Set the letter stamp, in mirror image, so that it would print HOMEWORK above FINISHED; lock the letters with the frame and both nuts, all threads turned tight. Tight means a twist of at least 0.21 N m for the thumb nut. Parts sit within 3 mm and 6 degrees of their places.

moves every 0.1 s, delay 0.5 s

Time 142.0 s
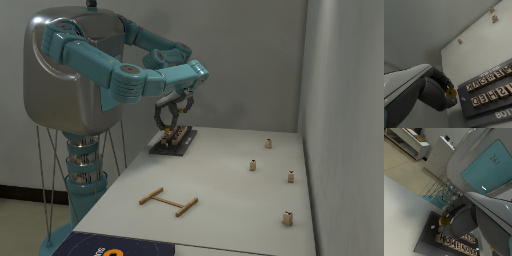C519 R478616593500600500409500542019t514528624i524563626m506562625e455564535 L489616648500600500400500494019t514471624i523436625m506437625e486572716

hold
R500500500500495500500 L500509500
R500500500500489500500 L501518501
R500500501500479500500 L501522501
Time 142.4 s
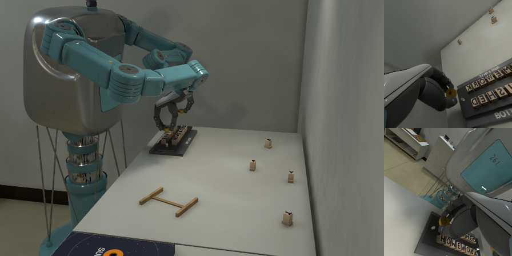C519 R478615593500600500409500542019t514528624i524563626m506562625e455564535 L489616648500600500400500494019t514471624i523436625m506437625e486571716

R501502502500471500500e516487518 L500520500
R501511502500469500500e518481520 L500512500
R500520501500471500500e515485519 L500504500
R500521500500480500500e510492515
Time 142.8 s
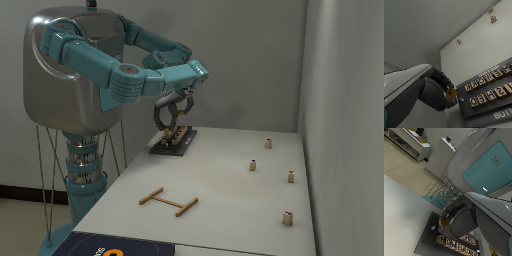C519 R478616593500600500407500537019t514528624i524563626m506562625e455564536 L489618648500600500400500495019t514471624i523436625m506437625e486572716

R501517500499489499500e506498510
R500509500500495499500
hold
R500500500500500500500
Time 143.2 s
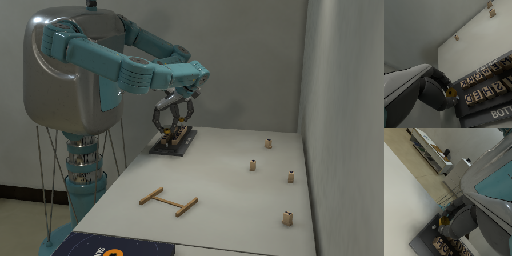C519 R478619593500600500400500498019t514528624i524563626m506562625e461559543 L489625648500600500400500494019t514471624i523436625m506437625e483575717

hold
R500500500
hold
R499503500499500500500 L499503501499500499500
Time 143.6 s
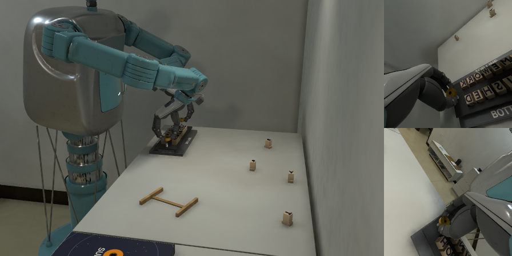C519 R478625594500600500402500482019t514528624i524563626m506562625e463558547 L489625648500600500400500494019t514471624i523436625m506437625e484575717

R499506501498501501500t503515496i498490497 L499506502498500498500
R500507501 L499508502
R500506500 L500507501t502485496i499509497m501506498
R500506500 L500507500
R500506500 L500506500
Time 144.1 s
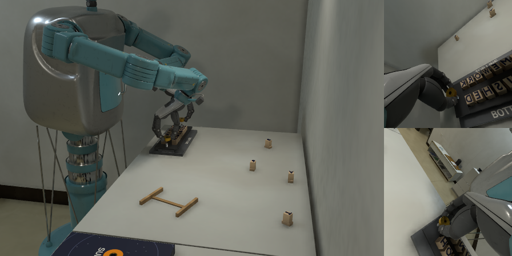C519 R478625593500600500402500482019t514528624i524563626m506562625e463558547 L489625648500600500400500494019t514471624i523436625m506437625e484575717

R500504500
hold
hold
hold
